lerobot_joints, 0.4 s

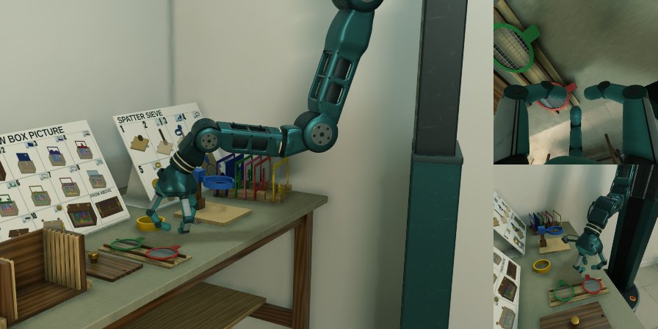R joints -30 10 88 -13 -60 -160, 459 191 52, -1 0 -100, -98 -21 1, 30, tips 0 -24 137, 20 12 136, -20 12 136. Torso joints 780. Base. Camera -68 1559 536, 25 -94 -21, -97 -26 1
{"j1.pos": -29.6, "j2.pos": 9.9, "j3.pos": 87.6, "j4.pos": -12.7, "j5.pos": -59.9, "j6.pos": -160.2, "grip.pos": 20, "thumb_x.pos": 0.0, "thumb_y.pos": -23.8, "thumb_z.pos": 136.5, "index_x.pos": 20.0, "index_y.pos": 11.5, "index_z.pos": 136.3, "middle_x.pos": -20.2, "middle_y.pos": 11.7, "middle_z.pos": 136.0, "t1.pos": 779.5, "forward.pos": 0.0, "left.pos": 0.0, "turn_left.pos": 0.0}

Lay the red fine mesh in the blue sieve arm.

{"j1.pos": -29.3, "j2.pos": 9.5, "j3.pos": 85.1, "j4.pos": -12.5, "j5.pos": -56.4, "j6.pos": -160.2, "grip.pos": 21, "thumb_x.pos": 0.0, "thumb_y.pos": -24.3, "thumb_z.pos": 136.3, "index_x.pos": 20.4, "index_y.pos": 11.5, "index_z.pos": 136.5, "middle_x.pos": -20.6, "middle_y.pos": 11.6, "middle_z.pos": 136.2, "t1.pos": 779.5, "forward.pos": 0.1, "left.pos": 0.0, "turn_left.pos": 0.0}
